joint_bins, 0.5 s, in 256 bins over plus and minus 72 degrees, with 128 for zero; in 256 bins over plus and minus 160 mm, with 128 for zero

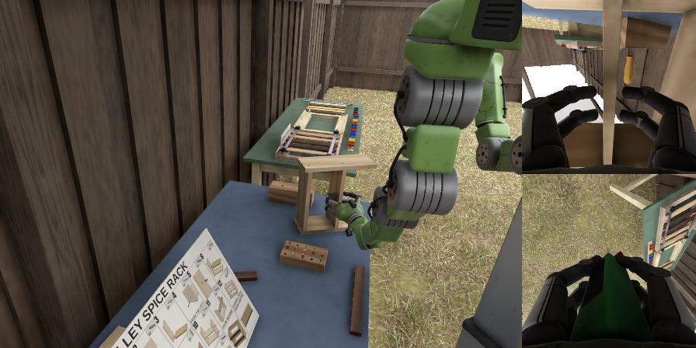R joints 28 2 55 85 128 139 73, 547 -433 423, 49 -23 -84, 80 50 34, 18, tips 19 -16 145, 18 18 145, -18 18 146, -18 -18 145. L joints -30 -11 46 14 14 53 -125, 585 1 140, 98 -18 1, 18 98 0, 31, tips 18 23 129, 18 -23 128, -18 -22 129, -18 23 128. Torso joints 844. Base. Camera -379 723 790, 83 -35 -43, -37 -93 3

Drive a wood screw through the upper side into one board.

128 128 128 128 128 128 128 6 128 128 128 128 128 128 128 128 128 128 128 128 131 143 116 125 124 127 131 73 128 135 132 128 117 133 128 116 134 128 140 133 128 128 128 128
